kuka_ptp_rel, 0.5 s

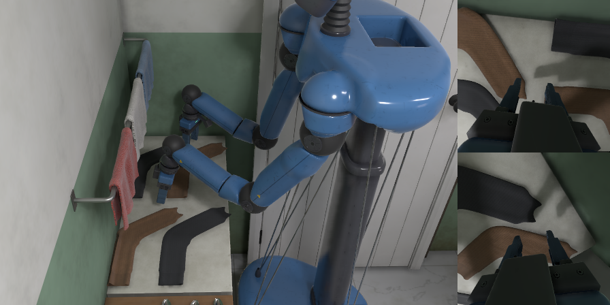R joints 27 8 107 0 -111 2, 437 -400 833, 5 -3 -100, -49 -87 0, 52. L joints -36 24 83 -7 -96 29, 528 -83 835, 23 -2 -97, -10 -99 0, 51. Torso joints 649. Base. Camera 364 1187 2014, -4 -79 -62, -100 4 2

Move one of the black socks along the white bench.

R: PTP_REL {A1 -2.04, A2 4.73, A3 -7.67, A4 -1.25, A5 3.84, A6 16.71}
R: GRIP(49.0)
L: PTP_REL {A1 -0.05, A2 11.17, A3 -20.38, A4 -0.54, A5 11.59, A6 -2.33}
L: GRIP(47.2)
